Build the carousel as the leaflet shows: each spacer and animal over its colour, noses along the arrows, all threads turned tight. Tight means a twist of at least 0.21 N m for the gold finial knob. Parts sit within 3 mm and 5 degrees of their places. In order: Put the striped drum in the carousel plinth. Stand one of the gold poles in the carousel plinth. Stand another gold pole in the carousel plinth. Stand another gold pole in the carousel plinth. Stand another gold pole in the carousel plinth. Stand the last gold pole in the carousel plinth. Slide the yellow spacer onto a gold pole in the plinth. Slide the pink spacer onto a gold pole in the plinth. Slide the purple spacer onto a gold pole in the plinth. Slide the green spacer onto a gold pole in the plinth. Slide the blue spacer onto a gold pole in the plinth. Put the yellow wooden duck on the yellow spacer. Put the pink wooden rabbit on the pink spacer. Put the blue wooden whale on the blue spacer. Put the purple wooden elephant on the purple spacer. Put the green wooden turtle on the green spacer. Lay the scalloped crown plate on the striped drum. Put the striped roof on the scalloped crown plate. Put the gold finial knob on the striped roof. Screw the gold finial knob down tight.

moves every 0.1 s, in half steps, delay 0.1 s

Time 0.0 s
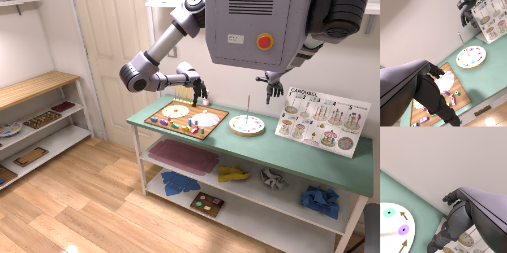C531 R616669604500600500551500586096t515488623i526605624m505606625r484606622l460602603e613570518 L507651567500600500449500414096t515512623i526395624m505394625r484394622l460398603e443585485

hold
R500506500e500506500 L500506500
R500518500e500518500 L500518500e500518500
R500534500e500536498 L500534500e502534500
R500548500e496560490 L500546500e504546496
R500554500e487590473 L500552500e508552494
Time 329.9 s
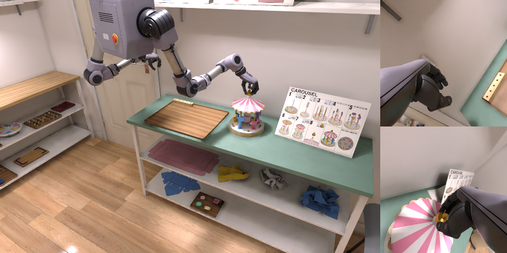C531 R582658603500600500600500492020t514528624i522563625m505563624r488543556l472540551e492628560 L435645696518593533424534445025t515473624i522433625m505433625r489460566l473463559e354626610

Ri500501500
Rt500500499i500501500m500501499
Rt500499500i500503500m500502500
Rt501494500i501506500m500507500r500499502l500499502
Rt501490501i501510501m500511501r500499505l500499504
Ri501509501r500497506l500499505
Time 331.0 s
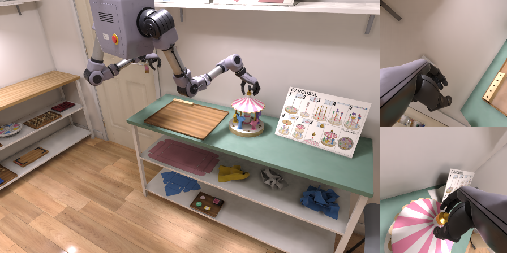C531 R582658603500600500600500491044t515517624i523576626m505576625r489540565l473538558e492628560 L435644697518593533424534445025t515473624i522433625m505433625r489460566l473463559e354626610

R500494498500478500500
R500498500500490500500
R500500500
hold
hold
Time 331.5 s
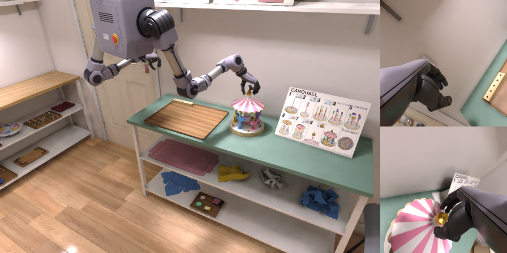C531 R582657603500600500600500505044t515518624i523576626m505576625r489540566l473538559e492628557 L435644697518593533424534445025t515473624i522433625m505433625r489460566l473463559e354626610

hold
Ri500499500m500499500
R498500498t500504500i500495500m500496500
Rm500495500
R500500500t500504500i499495500
Rt500503500i499494500m500495500
Rt500503500m500496500
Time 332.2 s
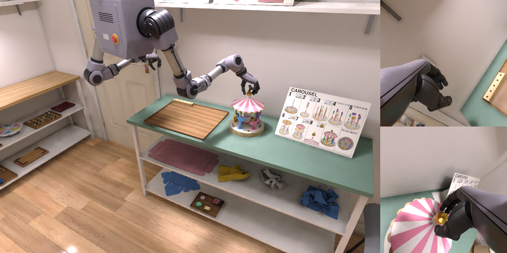C531 R582657603500600500600500505035t515521624i523571626m505571625r489540566l473538559e492628557 L435644697518593533424534445025t515473624i522433625m505433625r489460566l473463559e354626610

Rt500503500i499494500m500495500
Rt500503500i499494500m500495500
Rt500503500i499494499m500495500
Rt500504500i500499499m500495500
Rm500495500
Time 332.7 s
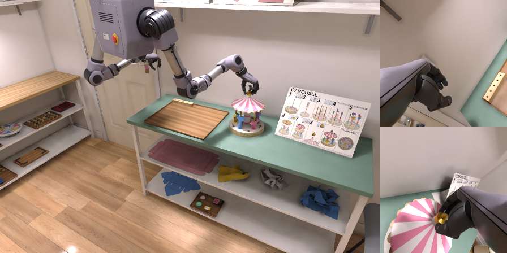C531 R582657603500600500600500505023t515526624i522564626m505563625r489540566l473538559e492628557 L435644697518593533424534445025t515473624i522433625m505433625r489460566l473463559e354626610

Ri500497499m500499499
Rt501514497i499490498m500493497r500501498l500500498
Rt502523492i499485496m500489494r500500497
Rm500489495l500500497
Rt502523492i499485495m500488495r500500497
R498502498t502523492r500500497l500500498
R498506498t502524492i499485495m500487495l500500498
R498508498t502527490i499483494m500486494r500500497l500500498
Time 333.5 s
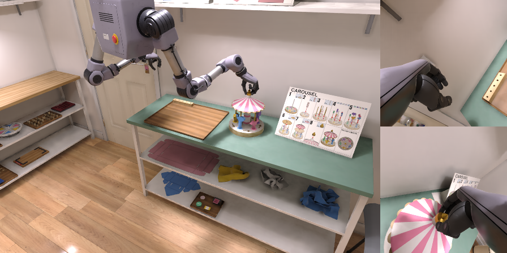C531 R582657603501600500600499505019t515528624i522563625m505562625r489540561l473538556e492628557 L435644697518593533424535445025t515473624i522433625m505433625r489460566l473463559e354626610

R498508500500510500500t503530488i499482494m500485493l500500498
R498508500500524502500t503532487m500485493r500501497l500501498
R498508500500532502500l500501498
R498508500500532500500r500501498l500501498
R498508500498522500500
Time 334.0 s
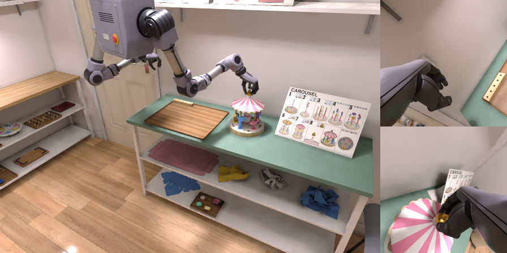C531 R582658603501600500599499487019t513528624i522561625m505562625r488541557l473539553e492628560 L435644697518593533424535445025t515473624i522433625m505433625r489460566l473463559e354626610

hold
Rt506532487r500501499l500501499
hold
hold
R498508500500514502500
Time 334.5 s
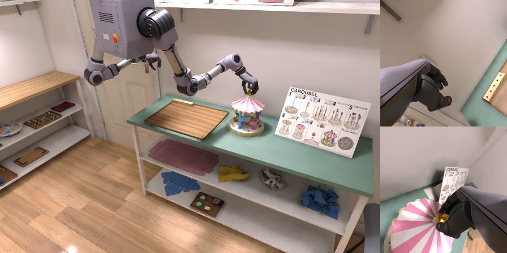C531 R582658603501600499598499481019t513528624i522561625m505562625r488542556l472540551e492627563 L435644697518593533424534445025t515473624i522433625m505433625r489460566l473463559e354626610

R498508500500528502500
R498508502500532500500
R498508502500532500500
R498508502500520500500
Rt507532487m500484493r500501500
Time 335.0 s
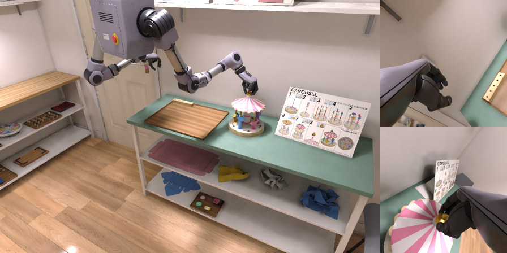C531 R582658603501600499591499458019t513528624i522561625m505562625r488542556l472540551e493625567 L435644697518593533424535445025t515473624i522433625m505433625r489460566l473463559e354626610

R498508500500502502500
hold
hold
hold
R498508502500516500500
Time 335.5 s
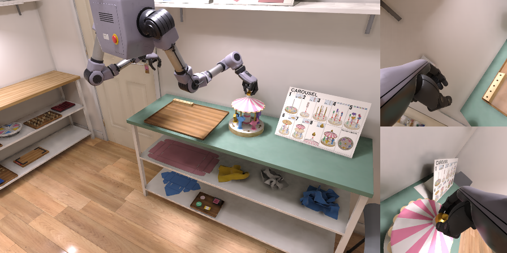C531 R582658603500600499590499457019t514528624i522561625m505561625r488543556l472540551e493625568 L435644696518593533424534445025t515473624i522433625m505433625r489460566l473463559e354626610

R498508502500528500500
R498508502500522500500
hold
hold
R498508502502518502500
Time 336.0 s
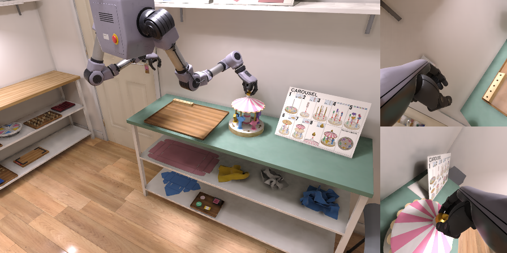C531 R583658603501600499584499445018t514528624i522561625m505562625r488543556l472540551e495624571 L435644696518593533424534445025t515473624i522433625m505433625r489460566l473463559e354626610

R500508502502534502500t507533487
R498508502500528502500
hold
Rt511533486i499485494
hold
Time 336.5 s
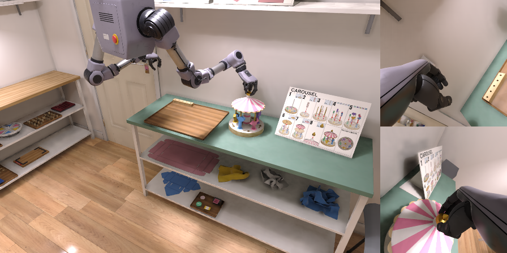C531 R583658603500600499573499432018t513528624i522560625m505562625r488543556l472540551e497621574 L436644697518593533424535445025t515473624i522433625m505433625r489460566l473463559e354626610

hold
Rt505518495i499492498m500491497
Rt498500500i500500501m500499500
Rt498499500i500501500m500501500
hold
Rt500500499i500500499m500500499
Rt500499500i500500499m500500499
R498502500t500495500i500504500m500504500
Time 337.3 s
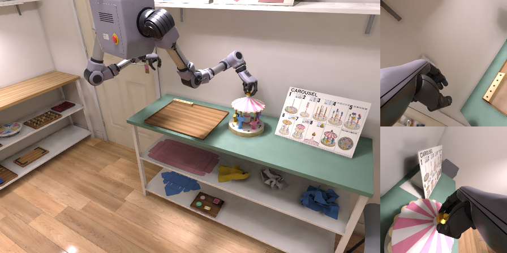C531 R583658603500600499573499432023t512526624i522563625m505565625r488543556l472540551e497621574 L435644697518593533424534445025t515473624i522433625m505433625r489460566l473463559e354626610

Rt502493500i501510500m500508500r500498504l500499504
Rt502492500i501515500m500512500r500499505
Rt502494501m500509500r500499505l500499504
Rt502497500i501505500m500504500r500499506l500499504
Rl500499504
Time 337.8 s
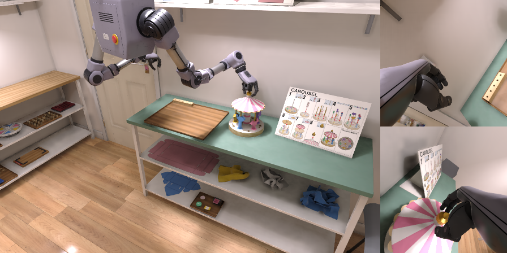C531 R582659603500600499573500432044t514518624i523577625m505576625r488542560l473539555e497621574 L435644697518593533424534445025t515473624i522433625m505433625r489460566l473463559e354626610

R500498500500476500500r500499504
R498494498500434500500i500499500l500499502
R496494496500404500500
R498496496500396500500
R500496498502418498500
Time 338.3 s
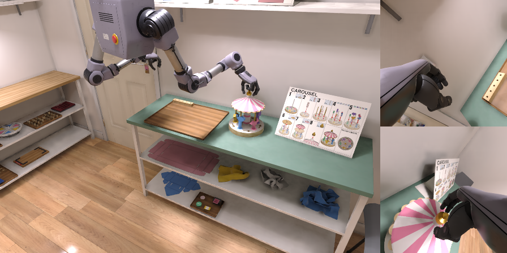C531 R582658603500600499595500468045t515517624i523577625m505576625r489540566l473537559e492626566 L435644697518593533424534445025t515473624i522433625m505433625r489460566l473463559e354626610

R500498500502458498500
hold
hold
hold
hold
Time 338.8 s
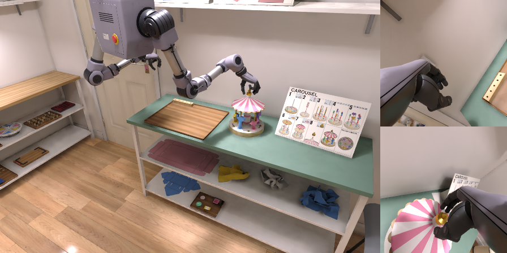C531 R582657603501600500600499505045t515517624i523576625m505576625r489540566l473537559e492628557 L435644697518593533424534445025t515473624i522433625m505433625r489460566l473463559e354626610

hold
R498500498t500501500i500498500m500498500
Rt500504500i500495500m500495500
hold
Rt500504500i500495500m500495500
Rt500503500i500495500m500495500
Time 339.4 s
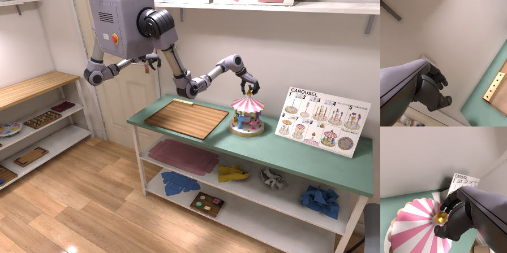C531 R582657603501600500600499505037t515520624i523572625m505572625r489540566l473537559e491629556 L435644697518593533424534445025t515473624i522433625m505433625r489460566l473463559e354626610

Rt500503500i500495500m500495500
Rt500503500i500495500m500495500
Rt500503500i500495500m500495500
Rt500503500i500499500m500495500
R500502500t500503501m500495500
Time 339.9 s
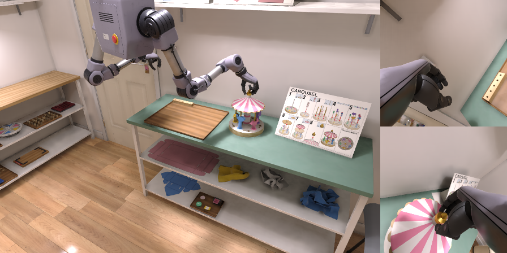C531 R582657603501600500600499505027t515524624i522566626m505565625r489540566l473537559e491629556 L435644697518593533424534445025t515473624i522433625m505433625r489460566l473463559e354626610

Rt500504501i500501500m500501500
Rt500504501m500501500
Rt500506500
Rt500506498i500496499m500496499
Rt501513496i499492498m500491497r500500498l500501498
Rt502519493i499488496m500488495r500500497l500500497
Rt502522492i499488496m500488495
R500500500t502524492i499488497r500500497l500500498
